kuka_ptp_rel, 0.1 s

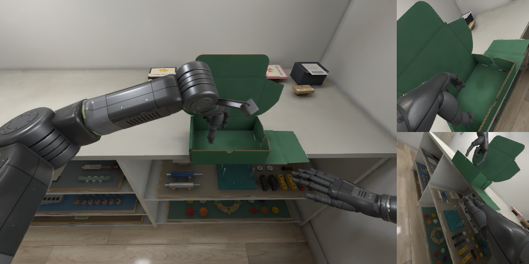R joints 55 100 -81 118 148 -19 -82, 368 -360 757, 18 18 -97, 69 68 26, 30, tips 56 104 74, 27 144 97, 4 153 102, -17 145 97, -40 123 85. L joints 93 15 -76 96 58 -81 52, 528 -58 907, -2 1 -100, -89 45 2, 62, tips 15 -8 124, 24 -86 125, 6 -85 125, -10 -40 66, -21 -39 60. Torso joints 189. Base. Head 0 36. Camera 157 -3 1274, 71 0 -71, 0 -100 0

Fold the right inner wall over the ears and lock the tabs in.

R: PTP_REL {A1 -0.50, A2 -0.69, A3 1.03, A4 -0.53, A5 -1.34, A6 -0.14, A7 1.62}
R: GRIP(29.1)
L: PTP_REL {A1 -1.01, A2 -0.22, A3 -0.77, A4 -0.33, A5 -1.30, A6 0.70, A7 0.40}
L: GRIP(61.9)
